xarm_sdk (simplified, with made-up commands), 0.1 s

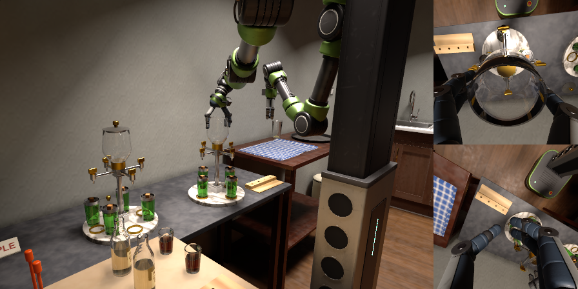R 475 -398 405, 0 0 -100, -58 82 0, 15, tips 0 -16 145, 12 16 147, -12 15 147. L 609 -164 365, 0 0 -100, 17 99 0, 101, tips 0 60 145, 12 -58 147, -12 -58 147. Base. Camera -383 845 608, 68 -69 -23, -71 -71 2
right.set_servo_cartesian([474.6, -398.4, 405.5, 179.8, -0.1, -144.6])
right.set_gripper_position(99)
right.move_thumb(0.0, -16.2, 145.4)
right.move_index(11.5, 15.7, 146.9)
right.move_middle(-11.5, 15.4, 146.8)
left.set_servo_cartesian([609.1, -164.4, 365.2, 179.9, -0.1, 170.2])
left.set_gripper_position(678)
left.move_thumb(0.0, 60.0, 145.3)
left.move_index(11.5, -57.8, 146.6)
left.move_middle(-11.5, -57.6, 146.6)
base.move(0.0, 0.0, 0.0)

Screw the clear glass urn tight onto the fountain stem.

right.set_servo_cartesian([474.4, -398.4, 405.6, 179.8, -0.1, -144.6])
right.set_gripper_position(97)
right.move_thumb(0.0, -16.0, 145.4)
right.move_index(11.5, 15.1, 147.0)
right.move_middle(-11.5, 15.6, 146.7)
left.set_servo_cartesian([609.6, -164.6, 365.0, 179.8, -0.2, 160.2])
left.set_gripper_position(649)
left.move_thumb(0.0, 60.0, 144.9)
left.move_index(11.5, -52.8, 146.6)
left.move_middle(-11.5, -52.6, 146.6)
